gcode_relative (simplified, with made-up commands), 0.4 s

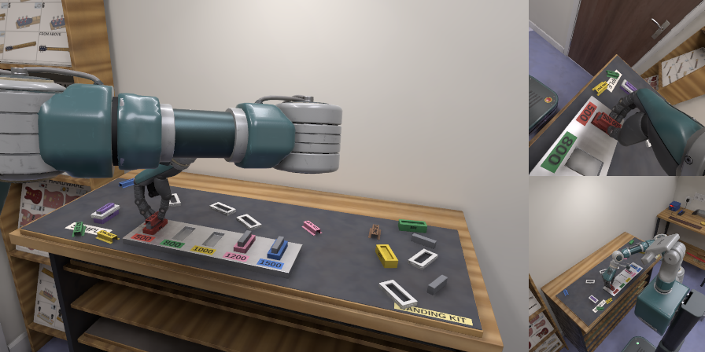R 428 -62 63, 0 0 -100, -6 100 0, 11, tips 15 32 124, 24 58 125, 7 58 126, -10 41 58, -22 42 52. Base. Camera -243 -544 456, 89 30 -36, 32 -95 1

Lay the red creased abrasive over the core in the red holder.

G91 G1 X0.1 Y-0.7 Z-5.8 A0.0 B0.0 C0.0 S0.0
